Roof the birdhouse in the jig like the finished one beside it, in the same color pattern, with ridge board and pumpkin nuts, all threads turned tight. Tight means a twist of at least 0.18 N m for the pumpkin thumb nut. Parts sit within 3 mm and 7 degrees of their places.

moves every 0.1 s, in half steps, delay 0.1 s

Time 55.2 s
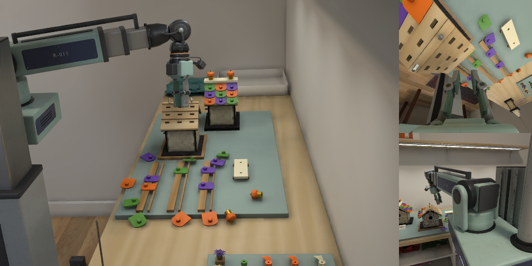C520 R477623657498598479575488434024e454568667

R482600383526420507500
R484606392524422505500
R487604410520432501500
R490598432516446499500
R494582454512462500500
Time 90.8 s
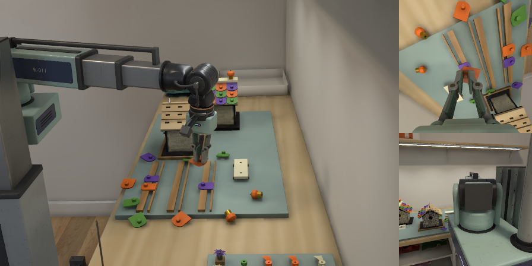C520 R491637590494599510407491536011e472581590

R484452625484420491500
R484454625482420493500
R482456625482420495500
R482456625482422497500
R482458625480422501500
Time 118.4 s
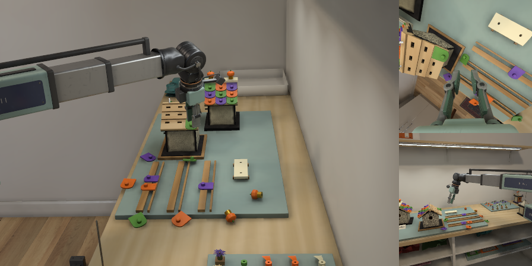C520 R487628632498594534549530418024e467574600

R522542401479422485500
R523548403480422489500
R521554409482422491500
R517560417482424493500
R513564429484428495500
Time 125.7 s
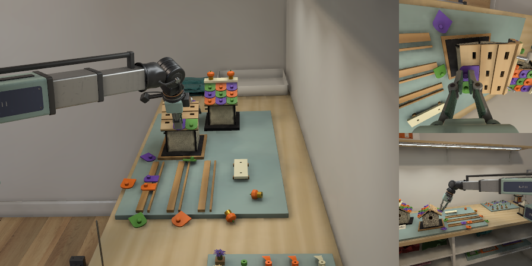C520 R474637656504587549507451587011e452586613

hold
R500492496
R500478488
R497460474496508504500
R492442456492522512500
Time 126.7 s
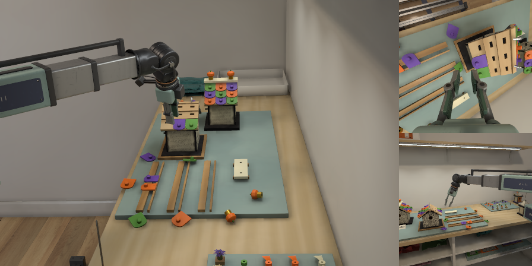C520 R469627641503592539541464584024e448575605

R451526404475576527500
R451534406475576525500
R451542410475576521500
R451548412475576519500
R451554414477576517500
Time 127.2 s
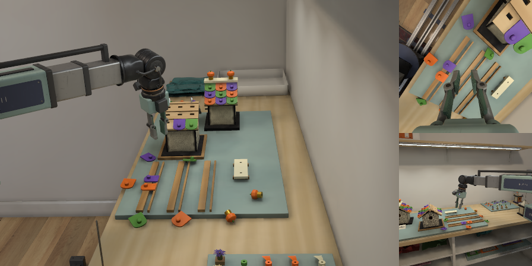C520 R459632622502598521583487554024e439576596

R455558420476576513500
R461564429476574511500
R468568443478566507500
R477570461480554505500
R485564475486540502500
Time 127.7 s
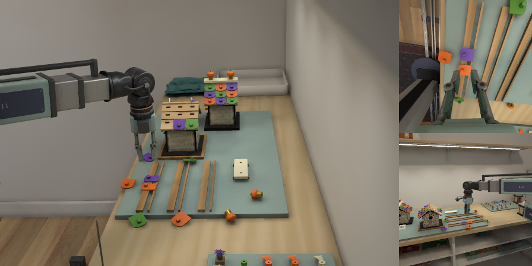C520 R451645607500600505600499507024e431585590

R494554486
R498538494496512500500
hold
hold
hold
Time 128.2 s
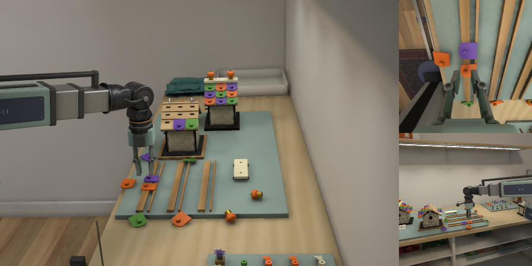C520 R450654605500600500600500493024e430593590

hold
R500508492
R499516484
R499530482
R497540484
R498540492
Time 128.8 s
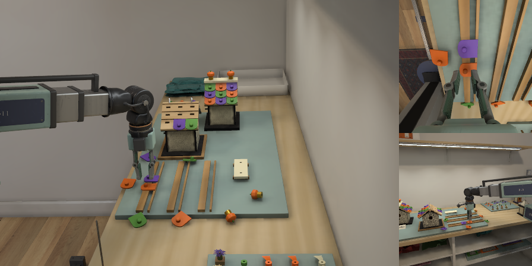C520 R450657603500600500600500493024e430595589

R500532496
hold
hold
R500502500
R500500500500500500476
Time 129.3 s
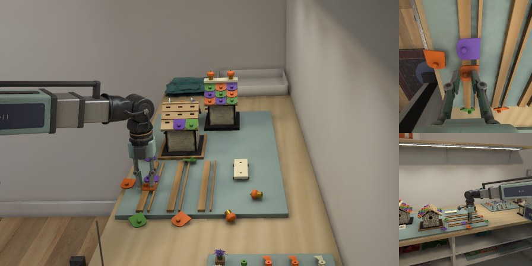C520 R450662602500600500600500493024e430600588

hold
R500500500
hold
hold
hold
R500484500
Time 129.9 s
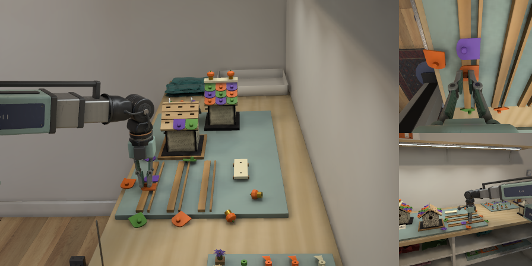C520 R450662602500600500600500493011e430600588

R500464502502496500500
R502438506506482500500
R505420516512464498500
R509410532518444495500
R514410550522432493500
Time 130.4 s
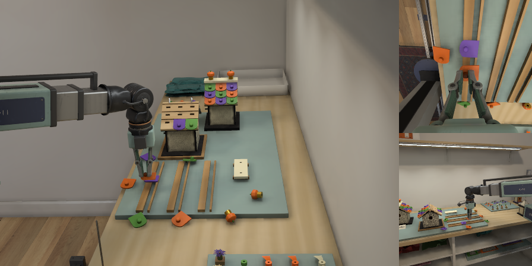C520 R450652603500600504600499505011e429593587

R518416567524426489500
R523426579526422487500
R527434589525422483500
R527442595525422481500
R530448599523424479500
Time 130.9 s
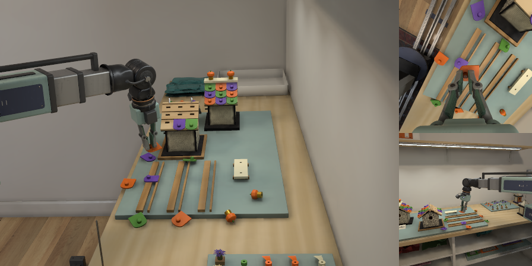C520 R454636618502598521584487553011e432581590

R528454601523424475500
R530460603525426473500
R528468605525428471500
R528482603523430469500
R524496599521436469500
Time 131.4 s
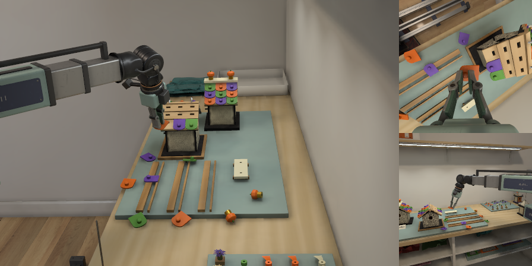C520 R460628638503592538543464583011e438575600

R519518585517446471500
R514534570515458477500
R508540552509474486500
R505534534506486492500
R503522518
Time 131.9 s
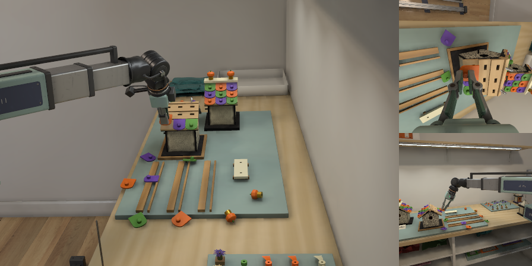C520 R463632654504587549508451587011e442581610

hold
R500504502
hold
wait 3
R500504502
R500508502
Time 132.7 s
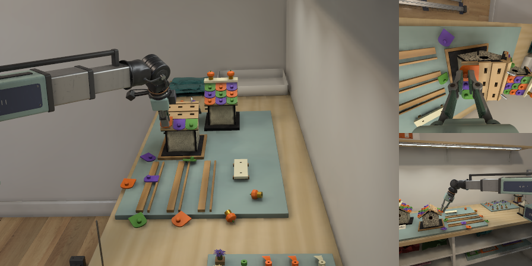C520 R463634655504587549506451587011e442584611

R500510504
R500510506
R500510506
R500510506
R502510506
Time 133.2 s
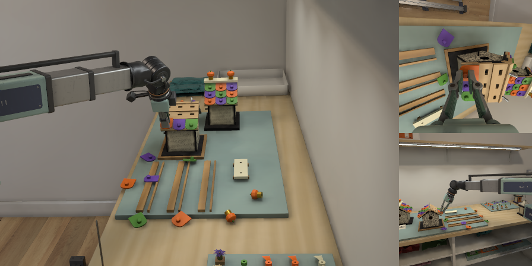C520 R463636656504587549506451587011e442585612

R500508504
hold
hold
hold
R500502500500500500510
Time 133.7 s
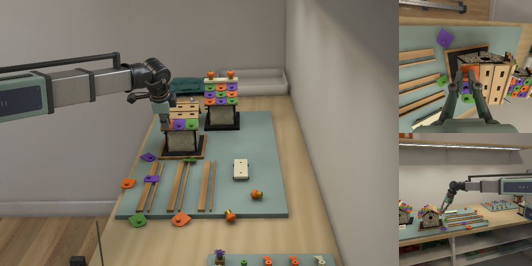C520 R464637657504587549506450587011e442586613

R500502500498500500506
hold
hold
R500496500
R500484492500502500500
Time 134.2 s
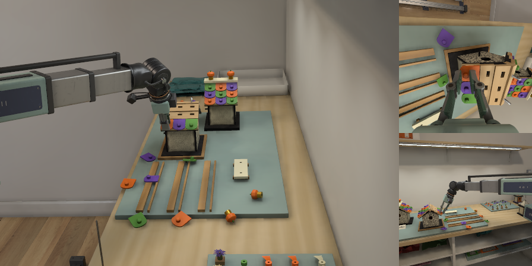C520 R464637657504587549506451587017e442586613

R499470484500504502500
R495458472500518508500
R493452464499536518507
R491454458497552528500
R486462454497564534500
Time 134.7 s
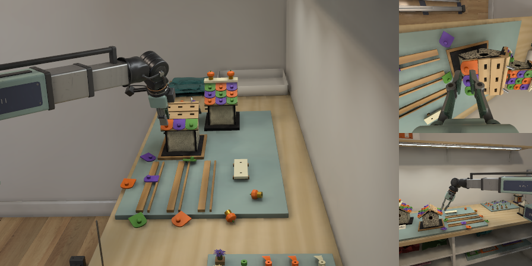C520 R463631653505588548519452586017e441581610

R484474453497570536500
R478482451497572536500
R476490449497574536500
R474498449495574536500
R474504449495576536500
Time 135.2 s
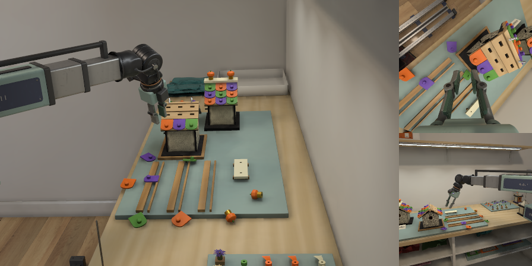C520 R459626643505590544568465564024e437575603

R474508449495576534500
R472512449497576534500
R472516451497576532500
R472518451497576532500
R472520453497576532500
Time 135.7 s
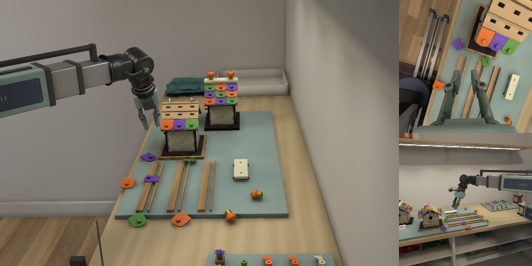C520 R454628632505592539597486520024e431576596

R472520453497576530500
R472520453495578530500
R472522455495578528500
R472524455495578528500
R472524455497578528500
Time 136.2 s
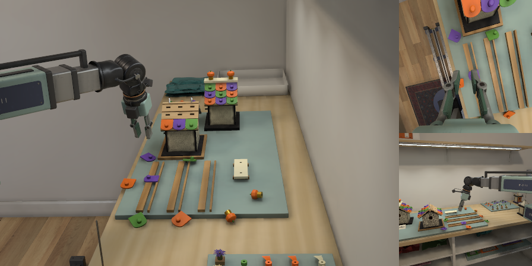C520 R448632623505594533594507467024e426578589

R472526455497578526500
R474528455497578526500
R474530457497580524500
R475530459497580524500
R475532461497580522500
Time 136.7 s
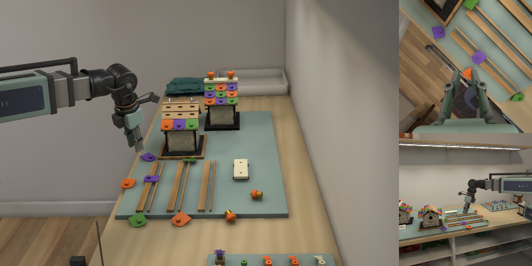C520 R443638614505596529560520423024e420582583

R475536463495580522500
R477540465495580520500
R481542471497576520500
R483544477497572518500
R489548484497564514500
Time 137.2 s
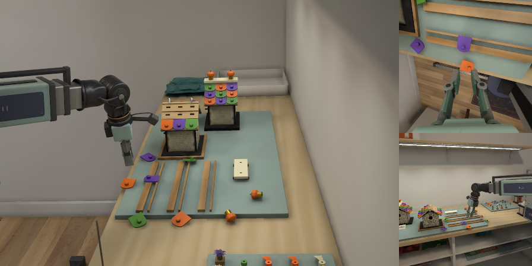C520 R438646607505597523507523403024e415587579

R492550492496552512500
R496548498498536508500
R498540502
R500526502
hold
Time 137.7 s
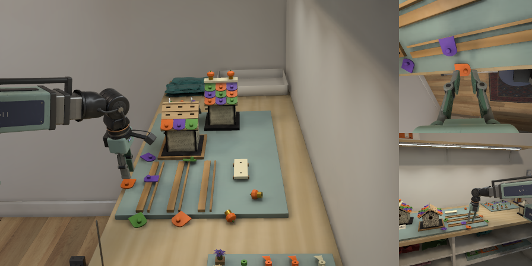C520 R437655606505598521477521405024e414594579

hold
hold
hold
R492508504500502500500
R486516508
R482530511
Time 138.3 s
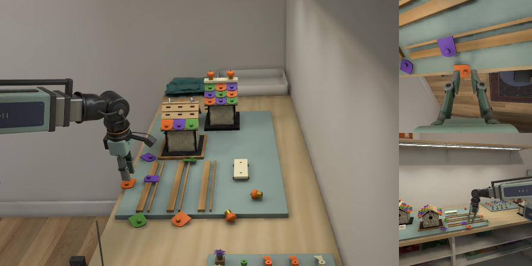C520 R436656606505598520477521405024e414596580

R486538512
R492538510
R496532508
hold
R500510502
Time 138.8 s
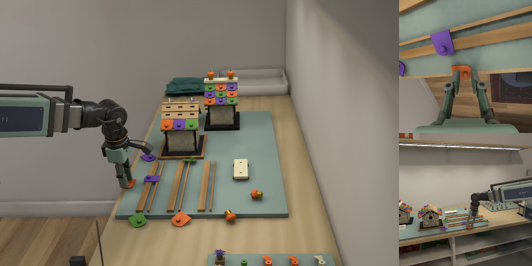C520 R434663608505598520476521405024e412601582

hold
hold
R500500500500500500476
hold
hold
hold
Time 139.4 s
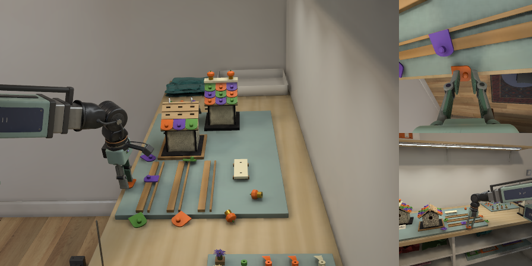C520 R434664608505598520476521405024e412602582

hold
hold
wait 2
R500482500
R502462502
R510428510504498500500
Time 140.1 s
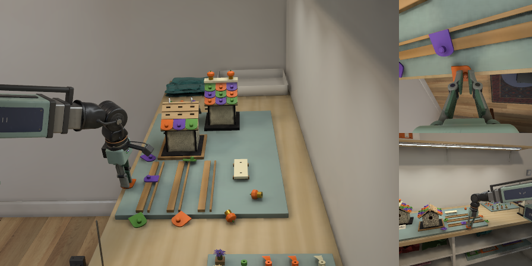C520 R434663608505598520476521405011e412602582

R525404523508496500500
R550390544512494500500
R574388565516492497500
R595398585518490497500
R607408594520490497500
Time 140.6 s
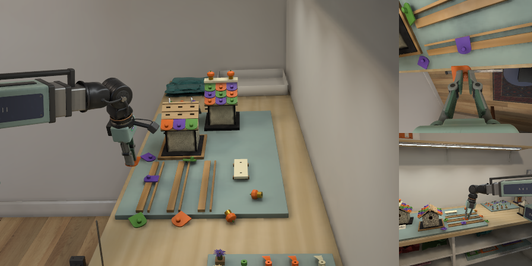C520 R440645614505597526479526406011e418588584

R614418602520490497500
R618426606520490497500
R618434608520490497500
R618444610518490495500
R614458612518492495500
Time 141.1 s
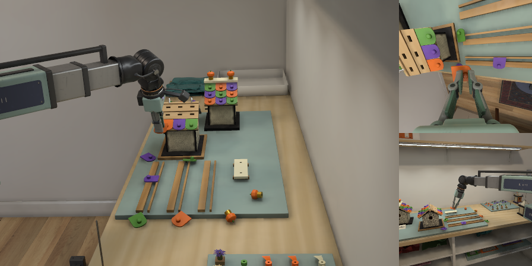C520 R463629634504592538486539409011e440576598

R604476610518492495500
R582502599514494498500
R559526582510496498500
R532536557506498498500
R517534535
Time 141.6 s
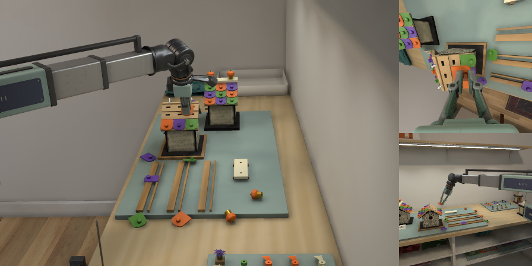C520 R482625655504588548491548413011e460575613

R505524518
hold
hold
hold
hold
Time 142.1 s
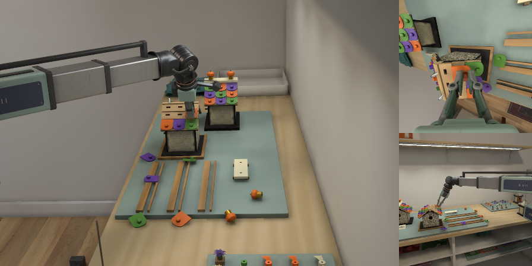C520 R484630660504587549492549413011e462580617

R500502500
R502504502
R502506504
R502508506
R500510506
R500512506
R500512506
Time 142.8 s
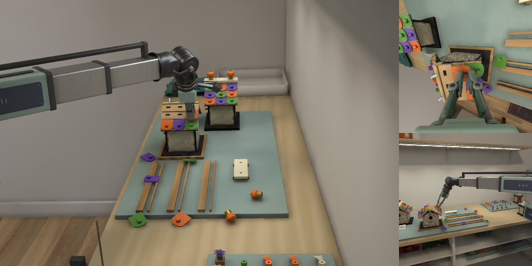C520 R485631660504587549492549413011e462581617

R500510506
R500508504
hold
hold
hold
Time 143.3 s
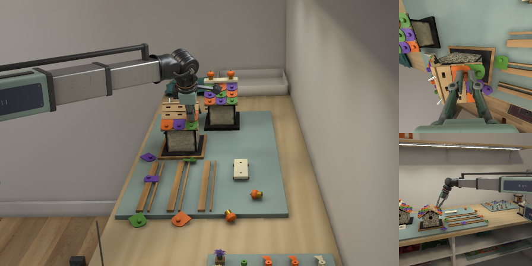C520 R485633661504587549492549413011e462582618

R500500500500500500510
R500500500500500500506
hold
hold
R500494496
R500480490
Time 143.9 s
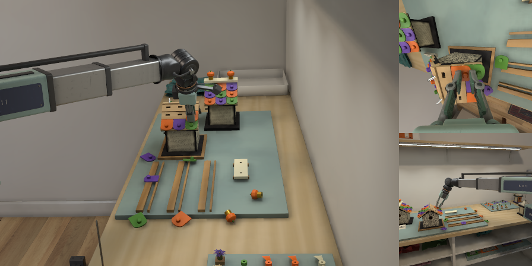C520 R485633661504587549492549413017e462582618

R495464472498498500500
R490446446496494498500
R481444415492490498507
R472456385488486494500
R461480363484482495500
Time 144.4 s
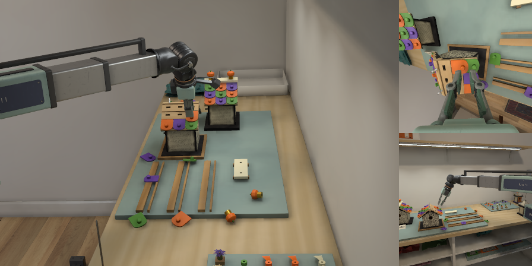C520 R483625654504588548495548412018e461576612

R455500354482478493500
R453516350482476495500
R451526350482476495500
R451534352482476495500
R451538354480476495500
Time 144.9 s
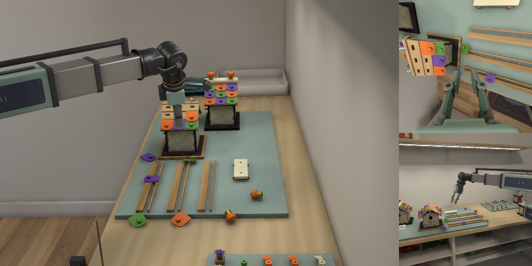C520 R475625625501593538510538408024e452573591

R449542354480476497500
R451544356480476497500
R449546356480476497500
R449550358480476497500
R449554358480476499500
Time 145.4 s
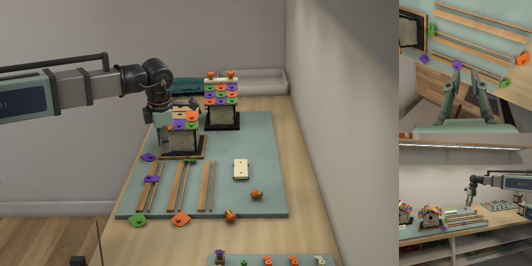C520 R465633596499597526526525407024e442578571

R451558360482476501500
R453564368482476501500
R456570380484478501500
R462572401486482500500
R471574429488486500500
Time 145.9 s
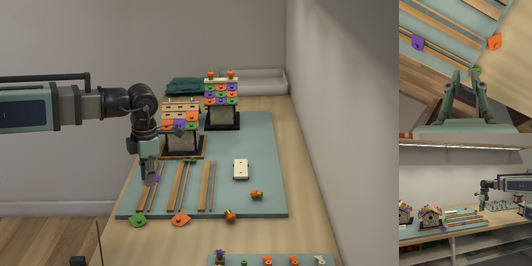C520 R455645568496599514542514410024e433587553

R483566459
R489554480
R496536492
hold
hold
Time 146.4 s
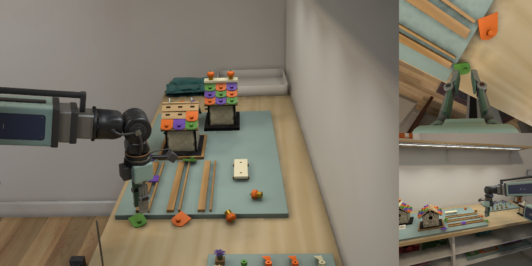C520 R451658559496600508548509413024e430596547

hold
hold
R496502498506500498500
R492506494512500498500
R486512489522500497500
R484520487530500497500
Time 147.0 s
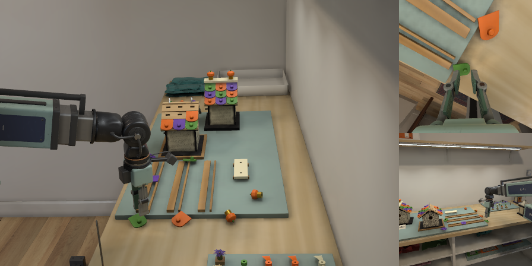C520 R450659558496599511548511413024e429597546

R484530491530500495500
R488534494524500495500
R492534500514500498500
R496528504
R498518504
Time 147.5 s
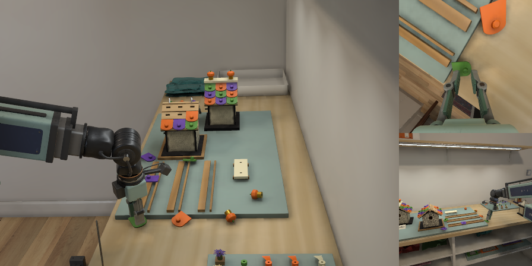C520 R448665557499596528548525416024e425603537

hold
hold
R500500500500500500476
hold
hold
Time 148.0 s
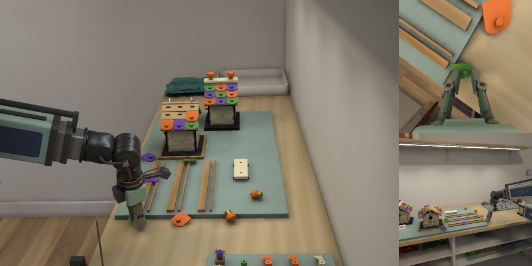C520 R447667557499596528548526416024e425605537

hold
hold
hold
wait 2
R500486500
R500466502
